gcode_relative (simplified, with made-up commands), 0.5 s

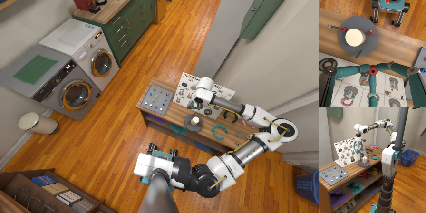R 482 -139 182, 1 1 -100, 39 92 1, 14, tips 0 -12 199, 12 7 199, -12 7 199. Base. Camera 61 8 1009, 40 11 -91, 25 -97 0

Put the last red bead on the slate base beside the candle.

G91 G1 X-5.1 Y-30.7 Z-13.6 A0.0 B0.0 C0.0 S0.0
